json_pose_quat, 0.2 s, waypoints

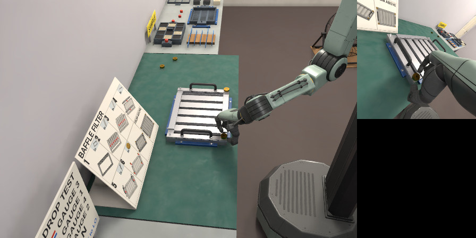R 474 250 47, 6 6 -100, 66 -75 0, 26, tips 22 25 130, 22 88 130, 8 52 83, -13 49 73. Base. Camera 375 1149 976, 23 -70 -67, -96 -26 -6
{"arm": {"position": [0.474, 0.250, 0.047], "rotation": [0.018, -0.935, -0.351, -0.040], "gripper": 0.026, "thumb": [0.022, 0.025, 0.130], "index": [0.022, 0.088, 0.130], "middle": [0.008, 0.052, 0.083], "ring": [-0.013, 0.049, 0.073]}, "base": [0.000, 0.000, 0.000]}

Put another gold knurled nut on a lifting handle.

{"arm": {"position": [0.472, 0.252, 0.051], "rotation": [0.010, -0.920, -0.392, -0.022], "gripper": 0.039, "thumb": [0.018, 0.015, 0.142], "index": [0.020, 0.097, 0.141], "middle": [0.008, 0.052, 0.088], "ring": [-0.013, 0.048, 0.079]}}
